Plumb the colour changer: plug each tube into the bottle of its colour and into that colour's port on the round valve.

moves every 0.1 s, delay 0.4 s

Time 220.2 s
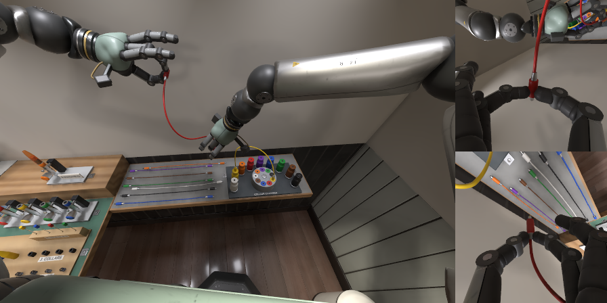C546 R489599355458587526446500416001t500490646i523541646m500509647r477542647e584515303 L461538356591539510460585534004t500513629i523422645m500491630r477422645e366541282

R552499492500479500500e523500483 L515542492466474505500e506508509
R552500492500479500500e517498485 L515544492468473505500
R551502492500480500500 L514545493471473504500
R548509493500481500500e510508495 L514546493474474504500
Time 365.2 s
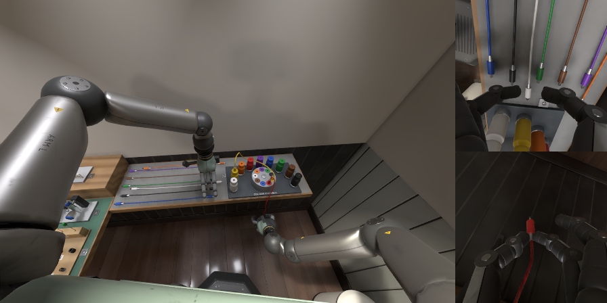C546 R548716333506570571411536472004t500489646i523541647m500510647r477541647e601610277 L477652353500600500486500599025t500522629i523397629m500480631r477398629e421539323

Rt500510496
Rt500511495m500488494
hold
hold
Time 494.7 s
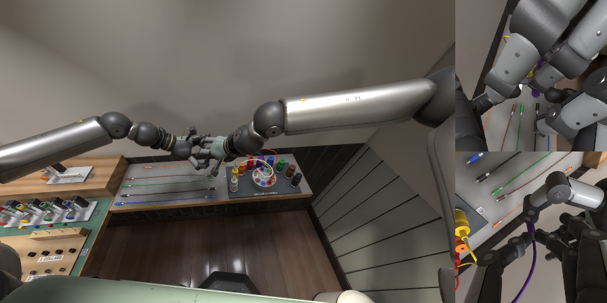C546 R484607349453575546420441512000t500493644i523548652m500511648r477550650e589528307 L480614351577562515515505401028t500525629i523400632m500479631r477399630e370562288

R504496499 L478496497504504503500
R508490499 L471495496506506505500
R517486502501499498500 L469496498510510508500
R526487508501498494500e511485490 L471498501514516511500
R533489514502498490500 L476501504517522515500
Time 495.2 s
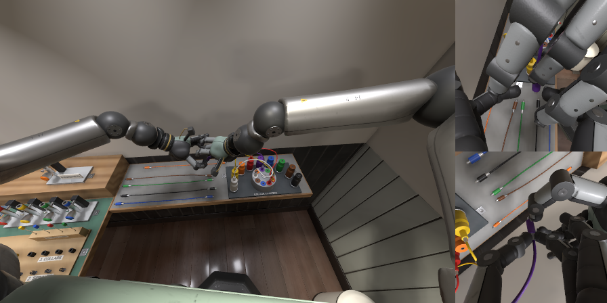C546 R484607349453575546420441512000t500493644i523548652m500511648r477550650e589528306 L477614351576563514513507401026t500523629i523400631m500479631r477397629e368561287

R538492518503497486500 L480502507520527518500
R539495518503496485500 L488503508520530519500
R539495518503497485500 L497503507519532519500
R540495518503497485500e500486493 L503505505518534519500e525484532
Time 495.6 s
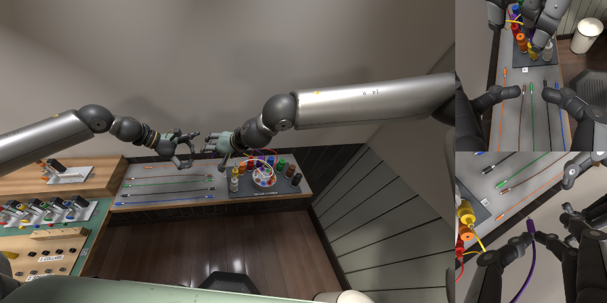C546 R490602351455576546417445510000t500493644i523548652m500511648r477550650e594525304 L464613351571569513496522402026t500523629i523400631m500479631r477397629e366557283

R540495518503496485500 L506507504516537519500
R539494518503496484500 L508509504514539519500e533481534
R539495518504497484500 L509511505512541518500e538474533
R538497518504497485500 L509512506511542516500e540468529
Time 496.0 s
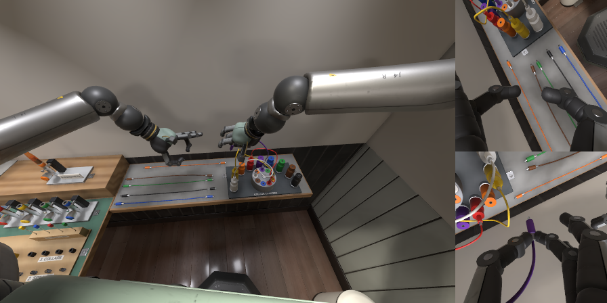C546 R505600358467582548408461505000t500493644i523548652m500511648r477550650e596519300 L458615354557582508455540420026t500523629i523400631m500479631r477397629e371553291

R538500517503497486500 L509513506510542512500e537478524
R532510514502497487500 L512515508508543510500e537488523
R522524509502498491500 L516518511506545509500e544494525
R512535505502499495500 L521522515505546508500e550496525
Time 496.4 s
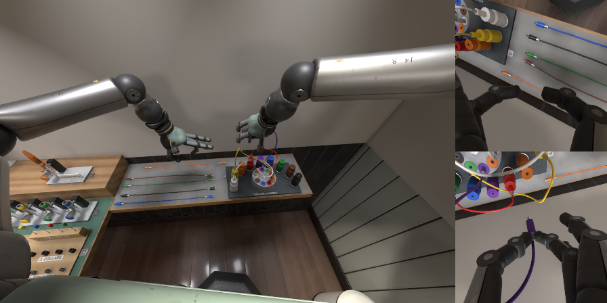C546 R524598368486585551401486497000t500493644i523548652m500511648r477550650e596513297 L460620356533594501408532477026t500523629i523400631m500479631r477397629e384543304

R505538502 L525526517503547508500
R502535499 L525526515502543507500
R501531497500500500500 L522526512501538505500
R499524497e495513508 L515526508501531502500
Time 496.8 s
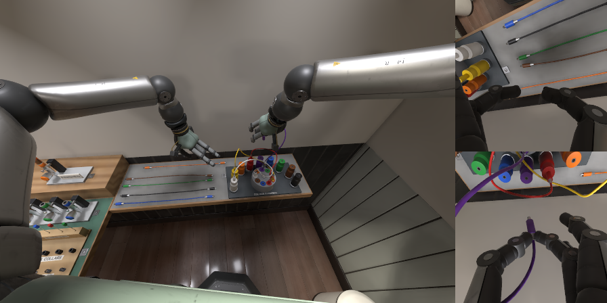C546 R538603374499585553400504493000t500493644i523548652m500511648r477550650e595514297 L465627361516599497411516542026t500523629i523400631m500479631r477397629e400536314

R498517498 L509527503501525500500
R498511498 L504528501501520499500
L503527501501517499500
L503523501500514499500
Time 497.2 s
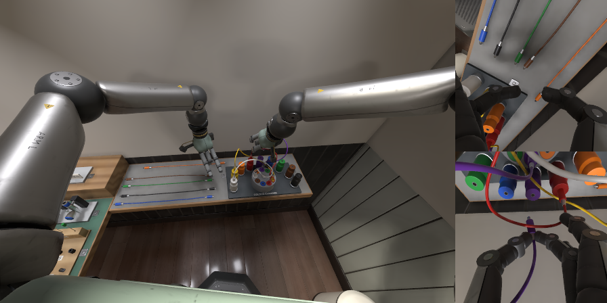C546 R539619375501584554400506493000t500493644i523548652m500511648r477550650e594522301 L474639367503600493453508588026t500523629i523400631m500479631r477397629e423538322

R500499499 L502517500500509500500
L502509499501505500500
L500503498
hold
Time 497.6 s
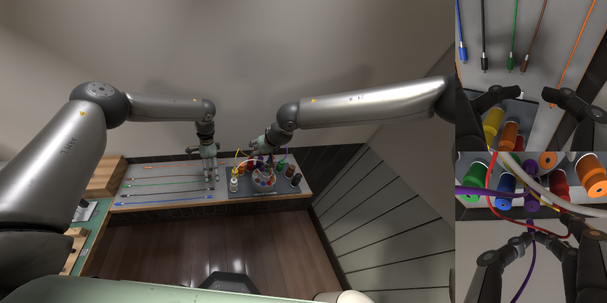C546 R539625375501584554400506493000t500493644i523548652m500511648r477550650e594525303 L478651369501600493485507599026t500523629i523400631m500479631r477397629e431543324

L499499499
hold
hold
hold
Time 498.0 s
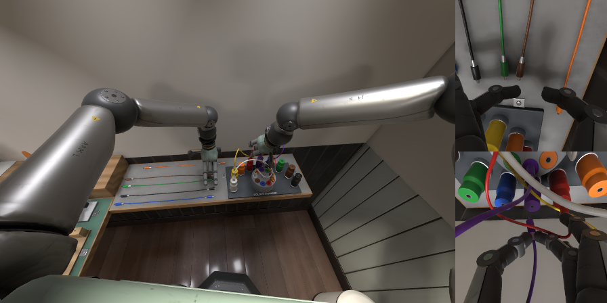C546 R539625375501584554400505493000t500493644i523548652m500511648r477550650e593525303 L478656369501600493494507600026t500523629i523400631m500479631r477397629e433546325

R499500499 L499499499
hold
R499499499 L498499499
hold
R499499499
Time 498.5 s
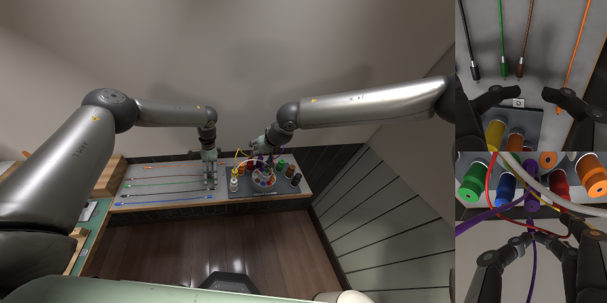C546 R539625375501584554400505493000t500493644i523548652m500511648r477550650e594525303 L478657369501600493494507600026t500523629i523400631m500479631r477397629e433546325

R500500499500500502500 L500499498500501500500t500502500m500498500
R502505500498500510500 L499500497499503500500t500506500m500494500
R504509501496500518500 L499502496498505500500t500509500m500491500
R504510500497500514500 L499505495498507500500
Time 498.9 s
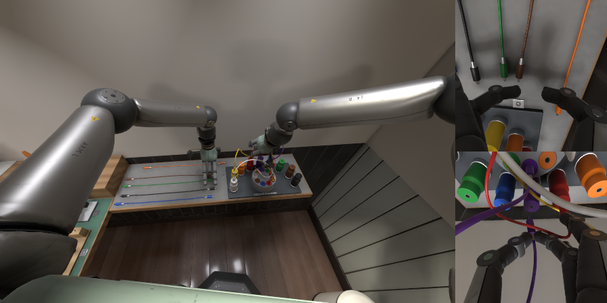C546 R539625375501584554400505493000t500493644i523548652m500511648r477550650e593525303 L478657369501600493494507600026t500523629i523400631m500479631r477397629e433546325

R502508500 L499508494498508500500
R499505500i500497499m500478489r500497499 L498512496498505500500
R498504499i500496499 L497514498
R499504499m500477489r500497499 L499512499
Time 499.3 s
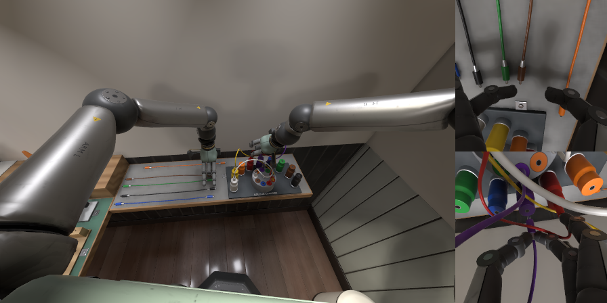C546 R540628375487585551401489493000t500493644i523549652m500511648r477550650e602529300 L478657368500600491499509600038t500528629i523400631m500473631r477397629e434546325

R500503499t500517491m500475488r500496499 L500508499
R500504499i500499500m500474487r500496499 L500506499
R500505499t500515492m500481492r500496499 L499505499
hold
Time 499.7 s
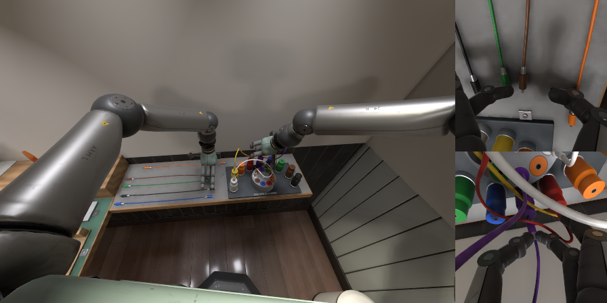C546 R539630376485585551401486493000t500496643i523549651m500513648r477547650e604532299 L477663367500599489505511599044t500532629i523400631m500470631r477397629e436550325

hold
Rr500496499
hold
Rt500512493m500483493r500496499
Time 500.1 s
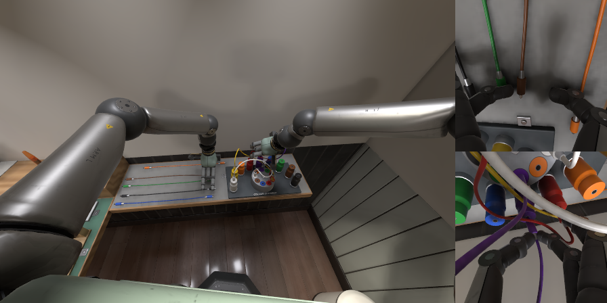C546 R539631376484585551401486493000t500497642i523551650m500515649r477543648e604533300 L477666367500599489505511599044t500532629i523400631m500470630r477397629e436552326

R500501499r500498499
R500497499i500498500
R500490499t500511494m500482493 Lm500499501
R500480499501499498500e498486497
R499473497501496497500e497481496
